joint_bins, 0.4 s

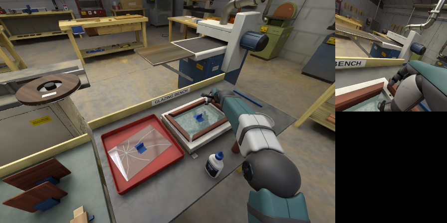R joints -53 52 54 19 25, 534 671 113, 1 43 -90, 82 52 26, 25, tips 16 19 124, 15 74 125, 6 43 74. Torso joints 485. Base. Head 59 43. Camera -17 244 622, 38 62 -68, 85 -52 0

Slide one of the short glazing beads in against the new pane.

137 125 137 123 179 67 128 128 128 128 128 128 128 128 128 128 128 128 128 128 128
